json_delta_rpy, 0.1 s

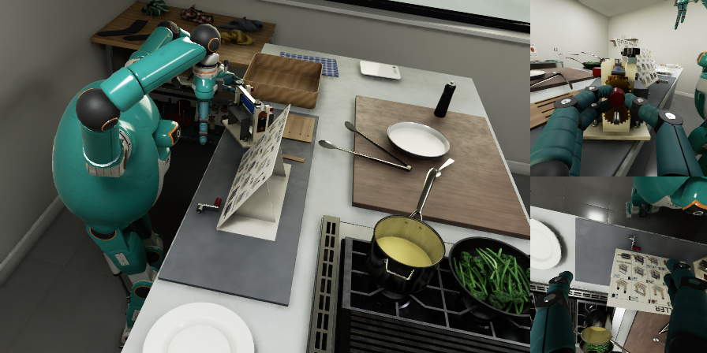R 277 -265 405, 0 0 -100, 0 100 0, 126, tips 0 -75 146, 12 74 147, -12 74 147. L 401 434 139, 39 -92 4, -92 -39 -1, 12, tips 0 14 144, 12 -16 146, -12 -14 145. Base. Camera 292 -1326 1078, 12 77 -62, 99 -8 10

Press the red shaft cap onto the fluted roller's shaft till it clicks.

{"left": {"position": {"x": 0.5, "y": -0.7, "z": -0.5}, "rotation": {"roll": -0.2, "pitch": -0.1, "yaw": 0.5}, "grip": 0.00}}
